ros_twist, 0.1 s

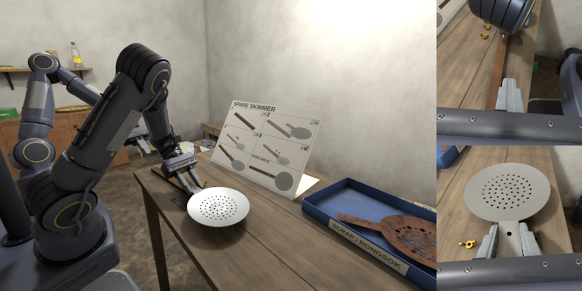R 371 -291 47, -7 -81 -58, -100 8 1, 31. L 371 -19 101, -3 -82 -57, -100 4 0, 0. Base. Camera 10 -726 400, 69 63 -35, 66 -75 -3

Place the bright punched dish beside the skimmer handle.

right_twist: {linear: {x: 0.028, y: -0.022, z: -0.040}, angular: {x: 0.00, y: 0.00, z: 0.00}}
right_gripper: {position: 0.001}
left_twist: {linear: {x: 0.000, y: -0.004, z: 0.000}, angular: {x: 0.00, y: 0.00, z: 0.00}}
left_gripper: {position: 0.000}
cmd_vel: {linear: {x: 0.000, y: 0.000}, angular: {z: 0.00}}
